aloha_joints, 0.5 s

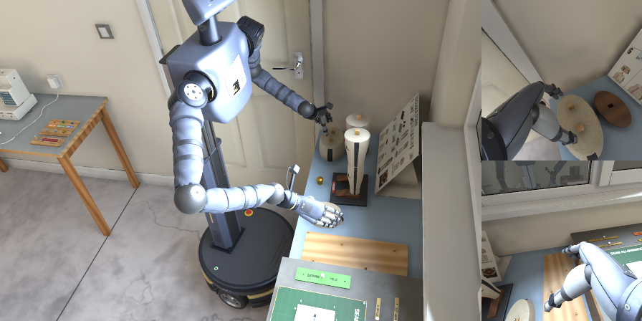R joints 50 58 -95 107 -10 -29 138, 499 -170 293, 17 62 -76, 97 -26 0, 96, tips 15 -14 123, 21 107 124, 4 108 125, -12 108 121, -28 102 103. L joints -24 29 -9 99 -20 -74 135, 307 440 139, 34 6 -94, 18 -98 0, 85, tips 15 4 125, 23 -97 125, 6 -97 125, -10 -40 66, -22 -39 59. Torso joints 864. Base. Camera 831 -1106 1477, -42 61 -68, 88 44 -15
[-0.424, 0.501, -0.164, 1.723, -0.355, -1.293, 2.349, 0.89, 0.015, 0.004, 0.125, 0.023, -0.097, 0.125, 0.006, -0.097, 0.125, -0.010, -0.040, 0.066, -0.022, -0.039, 0.059, 0.870, 1.019, -1.661, 1.874, -0.170, -0.515, 2.408, 1.00, 0.015, -0.014, 0.123, 0.021, 0.107, 0.124, 0.004, 0.108, 0.125, -0.012, 0.108, 0.121, -0.028, 0.102, 0.103, 0.864, 0.000, 0.000, 0.000]

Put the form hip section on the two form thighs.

[-0.321, 0.449, -0.198, 1.523, -0.400, -1.201, 2.370, 0.83, 0.015, 0.000, 0.125, 0.023, -0.092, 0.125, 0.006, -0.093, 0.125, -0.010, -0.041, 0.067, -0.021, -0.039, 0.059, 0.870, 1.020, -1.661, 1.876, -0.171, -0.515, 2.408, 1.00, 0.015, -0.013, 0.123, 0.021, 0.108, 0.123, 0.004, 0.108, 0.125, -0.012, 0.107, 0.121, -0.029, 0.105, 0.101, 0.864, 0.000, 0.000, 0.000]
